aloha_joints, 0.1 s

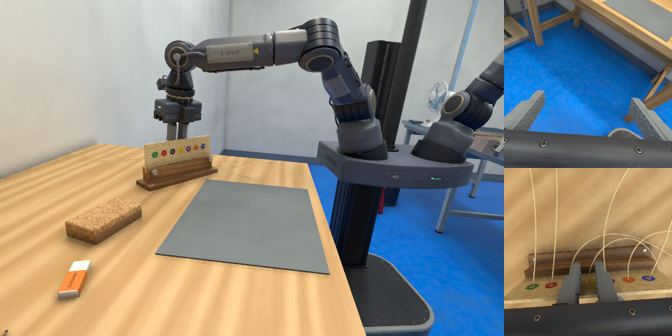R joints 35 53 -84 62 -127 -76 38, 217 -744 884, -9 -9 -99, -69 72 0, 18. L joints -1 17 -5 128 66 35 57, 408 76 937, 32 -73 -60, -88 -46 10, 110. Torso joints 462. Camera 963 -636 1077, -94 12 -31, 11 99 7
[-0.015, 0.290, -0.085, 2.238, 1.153, 0.607, 0.994, 1.00, 0.615, 0.928, -1.458, 1.079, -2.214, -1.329, 0.666, 0.16, 0.462]

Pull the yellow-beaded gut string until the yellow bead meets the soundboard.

[-0.015, 0.290, -0.085, 2.238, 1.153, 0.607, 0.993, 1.00, 0.615, 0.927, -1.459, 1.079, -2.215, -1.329, 0.666, 0.16, 0.462]
